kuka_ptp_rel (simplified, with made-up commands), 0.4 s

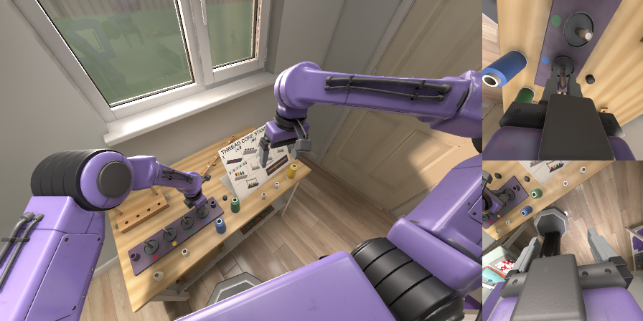R joints 157 56 44 122 -22 -104 84, 390 -231 429, 0 0 -100, 0 -100 0, 94. L joints 115 -17 15 87 -6 -32 163, 487 53 85, 1 -1 -100, 86 50 0, 22. Torso joints 830. Base. Camera 124 -25 783, 62 -20 -76, -31 -95 0

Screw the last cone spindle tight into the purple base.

R: PTP_REL {A1 0.02, A2 0.06, A3 -0.02, A4 0.02, A5 -0.01, A6 -0.02, A7 -0.01}
L: PTP_REL {A1 -0.03, A2 -0.04, A3 -0.04, A4 -0.09, A5 0.12, A6 -0.05, A7 0.20}
L: GRIP(0.1)
